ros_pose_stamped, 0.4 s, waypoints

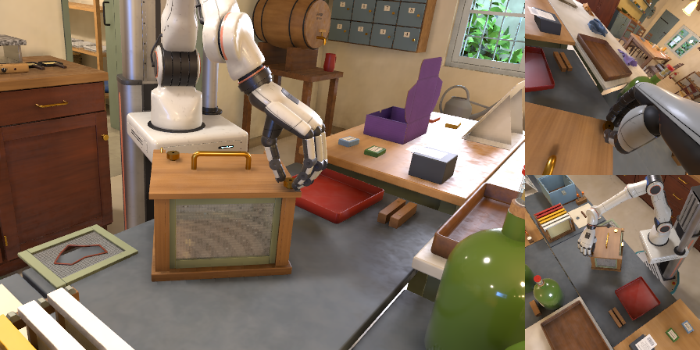R 606 48 951, -2 1 -100, 61 79 0, 17, tips 21 50 175, 30 90 178, 6 87 177, -18 85 172, -39 88 155. Base. Camera 1278 -424 1282, -79 48 -38, 49 87 8
pose: {position: {x: 0.6061, y: 0.0483, z: 0.9512}, orientation: {x: -0.322, y: -0.947, z: -0.001, w: 0.010}}
gripper: {position: 0.0175}
thumb: {thumb_x: 0.0207, thumb_y: 0.0498, thumb_z: 0.1750}
index: {index_x: 0.0299, index_y: 0.0905, index_z: 0.1783}
middle: {middle_x: 0.0056, middle_y: 0.0867, middle_z: 0.1768}
ring: {ring_x: -0.0178, ring_y: 0.0850, ring_z: 0.1724}
little: {little_x: -0.0388, little_y: 0.0878, little_z: 0.1549}
base: {forward: 0.0000, left: 0.0000, turn_left: 0.000}

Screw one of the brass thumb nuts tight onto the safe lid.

pose: {position: {x: 0.6024, y: 0.0494, z: 0.9486}, orientation: {x: -0.553, y: -0.833, z: 0.000, w: 0.005}}
gripper: {position: 0.0159}
thumb: {thumb_x: 0.0227, thumb_y: 0.0507, thumb_z: 0.1744}
index: {index_x: 0.0294, index_y: 0.0868, index_z: 0.1772}
middle: {middle_x: 0.0057, middle_y: 0.0870, middle_z: 0.1768}
ring: {ring_x: -0.0178, ring_y: 0.0856, ring_z: 0.1725}
little: {little_x: -0.0387, little_y: 0.0889, little_z: 0.1549}
base: {forward: -0.0001, left: -0.0001, turn_left: 0.000}
